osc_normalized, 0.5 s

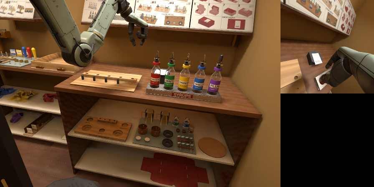R 616 49 287, 6 -2 -100, 92 -38 6, 13, tips 19 33 149, 20 79 150, 8 52 89, -13 48 80. Base. Camera -76 -617 439, 66 60 -45, 69 -72 4

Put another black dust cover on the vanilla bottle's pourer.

[-0.283, 0.518, -0.354, -0.004, 0.004, 0.020, 0.77, 0.000, 0.000, 0.000, 0.000, 0.000, 0.000, 0.000, 0.000, 0.000, 0.000, 0.000, 0.000, 0.000, 0.000, 0.000]
